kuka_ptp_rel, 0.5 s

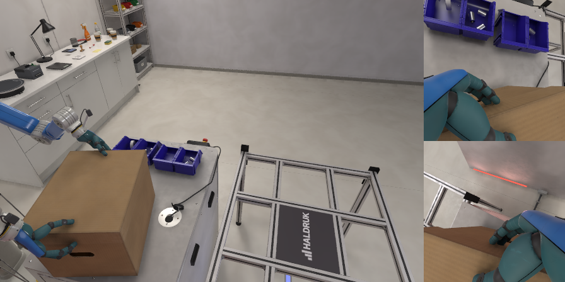R joints 45 25 8 75 32 -88 117, 761 -271 1218, 61 69 -39, 11 -56 -82, 58, tips 16 12 125, 21 80 125, 5 90 126. L joints 44 14 -12 90 17 -92 151, 727 94 1218, 73 -56 -40, 0 -58 81, 56, tips 16 -12 125, 21 -78 125, 4 -89 126. Torso joints 826. Base. Camera 1241 -669 1900, -8 79 -61, 100 8 -2

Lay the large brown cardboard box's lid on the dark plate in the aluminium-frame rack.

R: PTP_REL {A1 4.76, A2 1.31, A3 0.55, A4 0.78, A5 0.37, A6 -5.47, A7 1.90}
R: GRIP(42.6)
R: SET_thumb({thumb_x 0.2, thumb_y 0.5, thumb_z -0.9})
R: SET_middle({middle_x 0.1, middle_y -0.6, middle_z -1.1})
L: PTP_REL {A1 5.78, A2 0.73, A3 1.45, A4 0.29, A5 1.91, A6 -5.88, A7 0.74}
L: GRIP(41.5)
